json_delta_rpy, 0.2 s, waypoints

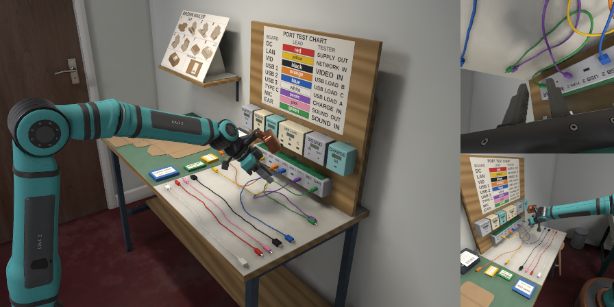R 825 -157 128, 54 -45 -71, 64 77 0, 28. Base. Camera -30 -951 781, 58 68 -44, 76 -65 -1

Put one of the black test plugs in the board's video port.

{"arm": {"position": {"x": -27.6, "y": -26.0, "z": -1.4}, "rotation": {"roll": -0.4, "pitch": 0.3, "yaw": -12.5}, "grip": 0.28}, "base": {"forward": 0.2, "left": 0.0, "turn_left": 0.0}}
